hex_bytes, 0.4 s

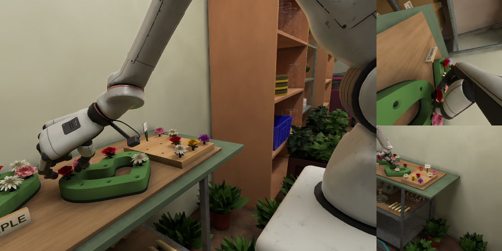R -353 240 530, -41 78 46, -78 -4 -63, 22, tips 19 37 176, 21 97 177, 9 64 89, -14 61 79, -31 60 72. Base. Camera 318, -1 24 97, 100 6 0

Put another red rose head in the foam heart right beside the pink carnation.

7FA8027FB800800800CAE7FA7A08067F98598048007F98138008008007FC7FA80D800800800
